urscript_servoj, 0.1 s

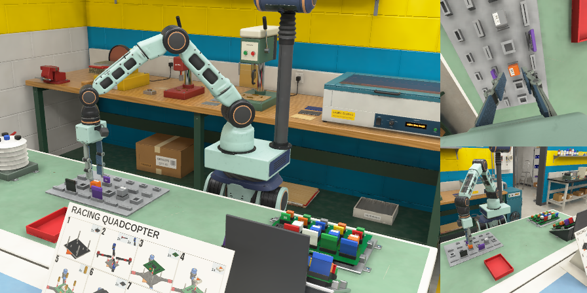R joints 43 36 -1 91 1 53 -136, 412 -376 87, -1 0 -100, 100 2 -1, 42. Torso joints 371. Base. Camera 1628 828 744, -83 -47 -32, -50 87 2
servoj([0.7591, 0.6291, -0.0250, 1.5934, 0.0174, 0.9271, -2.3808])
rq_move(177)
set_torso([0.371])
set_base([0.000, 0.000, 0.0000])

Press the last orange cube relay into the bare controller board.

servoj([0.7576, 0.6346, -0.0249, 1.5965, 0.0166, 0.9166, -2.3789])
set_base([0.000, 0.000, -0.0001])
